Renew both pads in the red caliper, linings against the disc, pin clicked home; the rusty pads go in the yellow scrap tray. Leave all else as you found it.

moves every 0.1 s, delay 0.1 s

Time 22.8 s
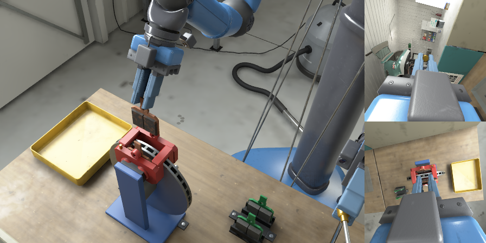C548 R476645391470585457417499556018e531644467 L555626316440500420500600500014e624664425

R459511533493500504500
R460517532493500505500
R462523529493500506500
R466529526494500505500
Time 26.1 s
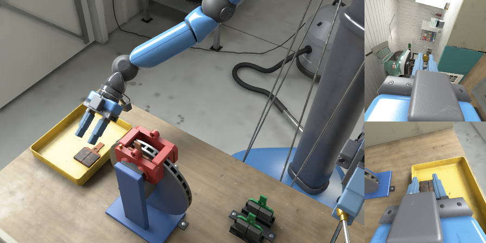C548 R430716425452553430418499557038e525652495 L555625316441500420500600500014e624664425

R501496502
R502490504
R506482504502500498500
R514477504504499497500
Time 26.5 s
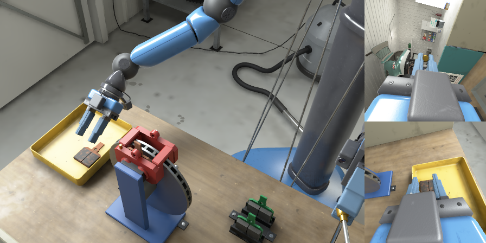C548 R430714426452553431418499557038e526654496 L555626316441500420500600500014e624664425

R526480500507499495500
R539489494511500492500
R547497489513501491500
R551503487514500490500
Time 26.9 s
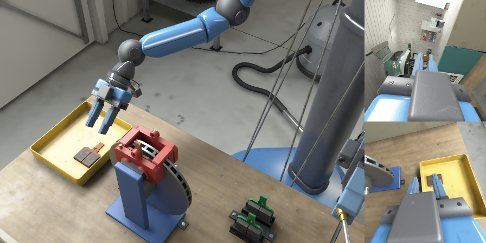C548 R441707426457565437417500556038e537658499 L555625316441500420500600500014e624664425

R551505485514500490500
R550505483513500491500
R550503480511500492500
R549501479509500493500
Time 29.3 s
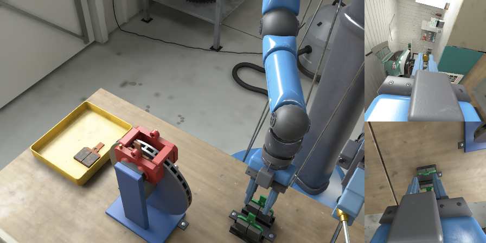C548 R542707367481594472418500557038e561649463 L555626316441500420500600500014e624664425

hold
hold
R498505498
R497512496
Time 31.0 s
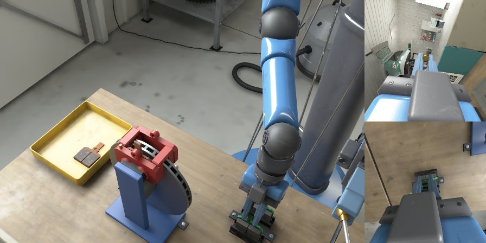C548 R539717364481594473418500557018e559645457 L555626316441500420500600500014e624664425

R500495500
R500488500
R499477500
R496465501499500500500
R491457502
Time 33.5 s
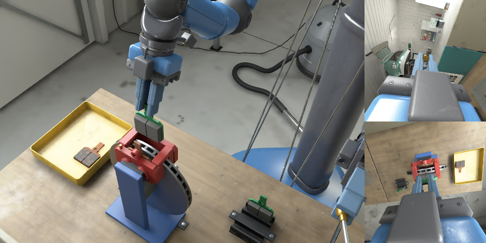C548 R480648388481594472417500556018e529637460 L555626316441500420500600500014e624664425

hold
hold
hold
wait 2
R501505501501501499500
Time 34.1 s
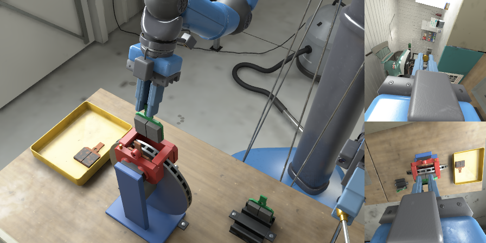C548 R480648388481594472417500556018e529637460 L555626316441500420500600500014e624664425

R502511501
R502513502
R502512502
R501513501
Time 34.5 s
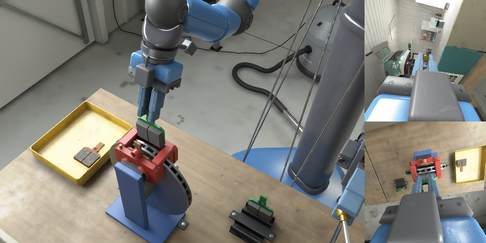C548 R481653388481594473418500557018e530638461 L555626316441500420500600500014e624664425

R501516501
R501519501
R500521500
R500520500
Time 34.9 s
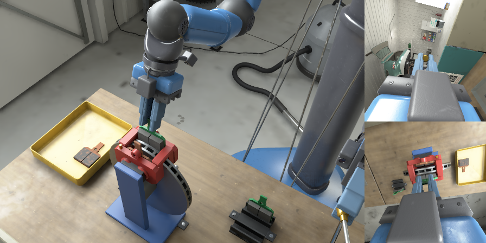C548 R481661389481594473418500557018e531641463 L555626316441500420500600500014e624664425

R500515501
R501508501
hold
hold
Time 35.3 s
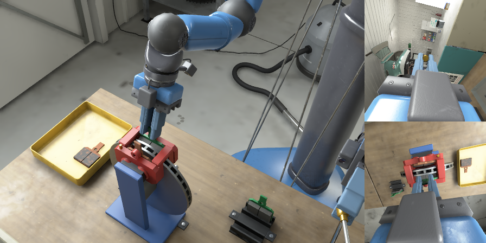C548 R481667389481594473418500557018e533643465 L555625316441500420500600500014e624664425

hold
hold
R500500500500500500520
hold
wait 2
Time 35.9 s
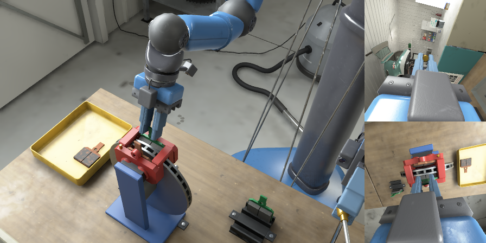C548 R481667389481594473418500557036e533643465 L555626316441500420500600500014e624664425

hold
hold
R498499498499500501500
R495497492496500502500
R491496486494500504500
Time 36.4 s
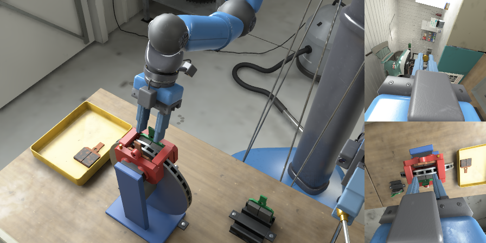C548 R480667388480594473418500557038e533643465 L555626316441500420500600500014e624664425

R487498481492500506500
R487500480492499506500
R490501485493499504500
R494501491495500503500
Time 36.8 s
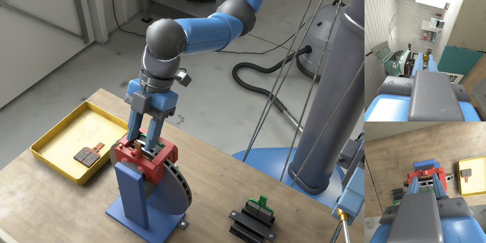C548 R475666380474589463418500557038e532642464 L555626316441500420500600500014e624664425

hold
R500500500
hold
R500500501500500500462
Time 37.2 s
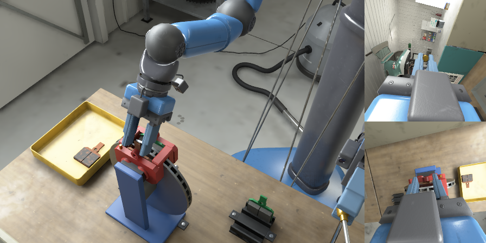C548 R474667378472587459418500557038e532643465 L555625316441500420500600500014e624664425

hold
hold
hold
hold
hold
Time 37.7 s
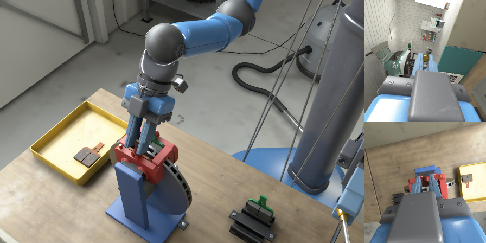C548 R474667378472587459418500557018e532643465 L555626316441500420500600500014e624664425

hold
hold
R500495500
R500487500
R500476500
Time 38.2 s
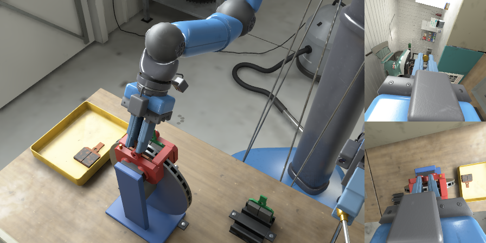C548 R474664378472587459418500557018e532642464 L555626316441500420500600500014e624664425

R501465501
R499459502
R496460505
R487470514497500502500
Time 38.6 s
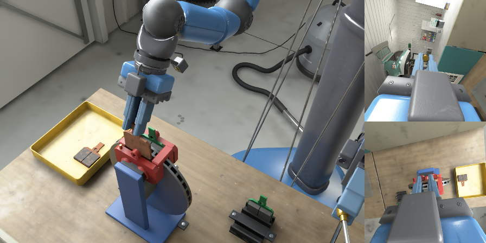C548 R473650379472587459418500557018e530639461 L555626316441500420500600500014e624664425

R476485527495500503500
R468499536494500504500
R464508539493500505500
R464514539493500505500
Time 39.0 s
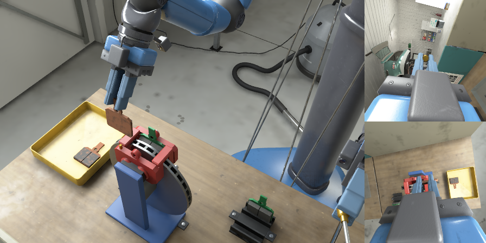C548 R462646391467582452418500557018e526641467 L555626316440500420500600500014e624664425

R466518538494500505500
R469522537494500504500
R471526536494500504500
R472529535494500504500
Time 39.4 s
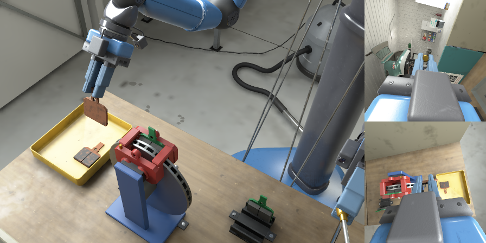C548 R445656410462573444417500556018e525650485 L555626316440500420500600500014e624664425

R473532534495501504500
R474534534495501503500
R476535532496500503500
R477537531496500504500
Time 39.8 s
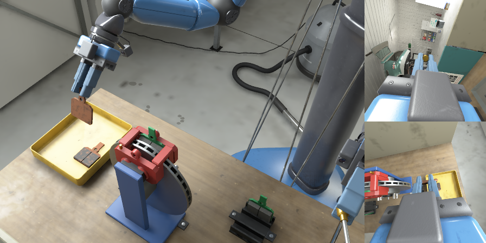C548 R435670423459567439418501557018e527653493 L555625316440500420500600500014e624664425

R478539530496500504500
R479539529496500503500
R480540528496500503500
R482542526496500503500
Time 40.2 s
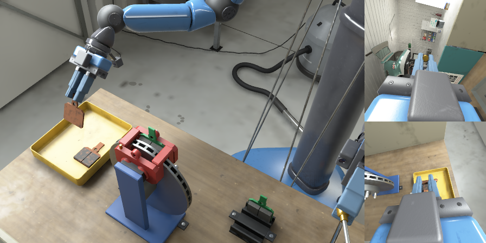C548 R425687436455561434417500556018e527654500 L555626316440500420500600500014e624664425

R483544523496500503500
R487543517496500502500
R493541510497500502500
R497533505
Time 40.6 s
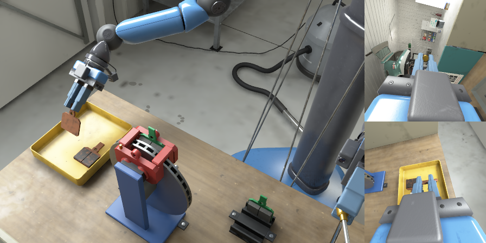C548 R418709445453554430417500556018e520651503 L555625316440500420500600500014e624664425

R499523501499500501500
R500513500
hold
R501499500
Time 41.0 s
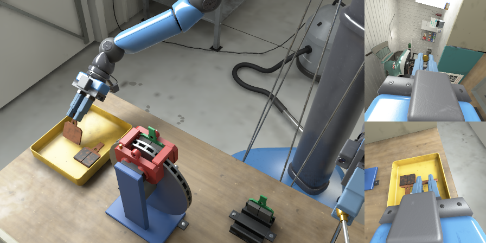C548 R418716445452553430417500556018e515648502 L555626316441500420500600500014e624664425

hold
hold
R500499500500500500520
hold
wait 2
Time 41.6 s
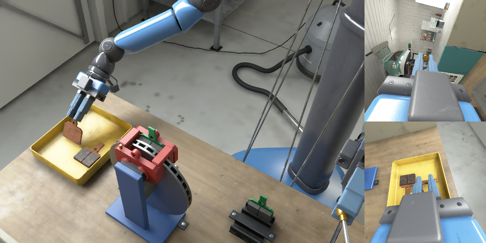C548 R418716445452554430417500556018e515648502 L555626316441500420500600500014e624664425

hold
hold
hold
hold
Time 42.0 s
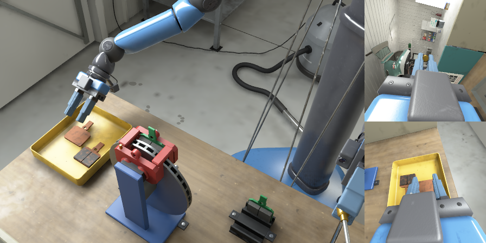C548 R418716445452553430417500556038e515648502 L555625316441500420500600500014e624664425

R501496501500499500500
R503489502501496499500
R508483502502493499500
R515479501502491498500
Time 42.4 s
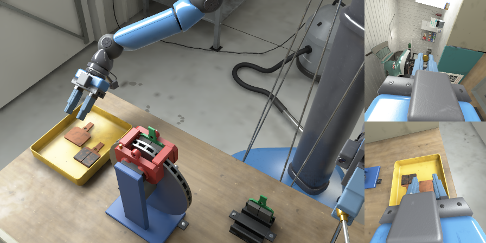C548 R419713446456554429415500553038e516649503 L555626316441500420500600500014e624664425

R525479495503490496500
R537481487505489495500
R545485480506489495500
R549487477506490495500
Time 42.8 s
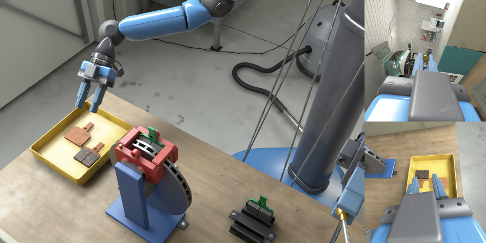C548 R434704441472563427407503538038e527655504 L555625316441500420500600500014e624664425

R550489475505490495500
R550491475505490495500
R550493475506491495500
R549493475506491495500
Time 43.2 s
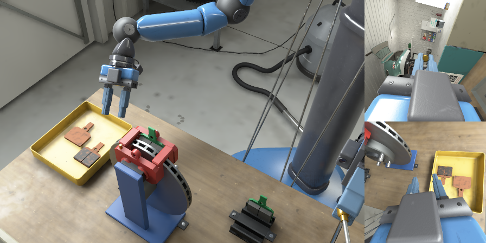C548 R456699431487571430403507525038e538659502 L555626316441500420500600500014e624664425

R549493475506490495500
R550494475506489495500
R549494475507488496500
R548495475507486497500
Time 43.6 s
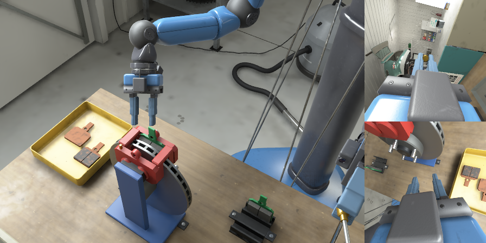C548 R476697421500577436401511513038e543660500 L555626316441500420500600500014e624664425

R546496476507484498500
R542496478506483499500
R537497481506483499500
R534498483505483500500
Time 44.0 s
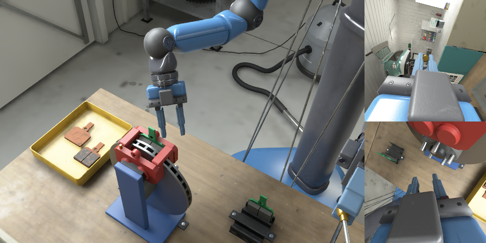C548 R497695410518584448402513487038e544659494 L555626316441500420500600500014e624664425

R531498484505483500500
R528499485505482501500
R525499486504482502500
R524500488504482502500
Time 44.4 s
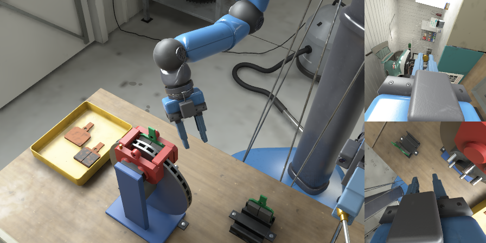C548 R508695404528587460407513465038e543658488 L555626316441500420500600500014e624664425

R522500489503482502500
R520500489503482502500
R519500490503482503500
R517500490502482503500
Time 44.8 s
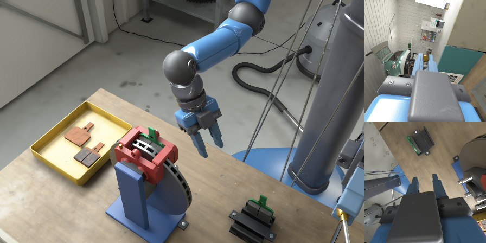C548 R518695399534590473420513441038e542655481 L555626316441500420500600500014e624664425

R516501490501482503500
R515501491501482503500
R514501492501482503500
R513501492501482503500
